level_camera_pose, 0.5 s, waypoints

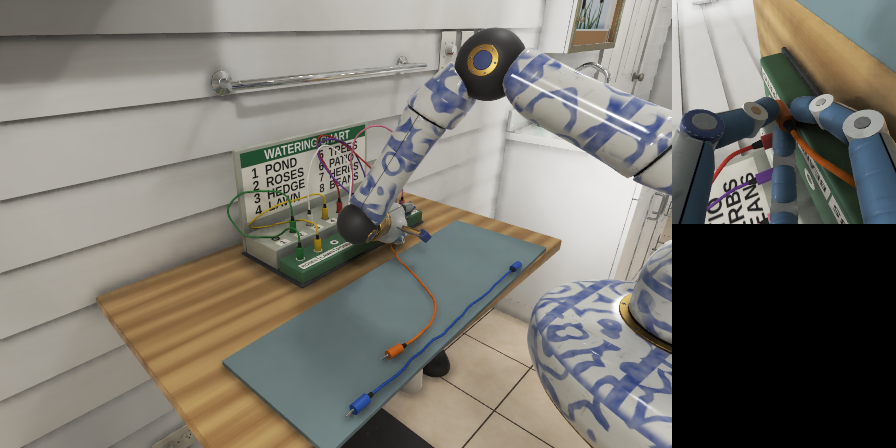R 145 400 889, 44 35 83, -67 74 5, 11, tips 0 -13 147, 12 7 147, -12 7 147. Base. Camera 446, -1 42 91, 100 1 0
R536600472544535583433574505011t500500500i500500500m500500500 B500500500

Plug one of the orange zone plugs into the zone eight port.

R539594471542539582429570503000t500512494i484490491m516491491
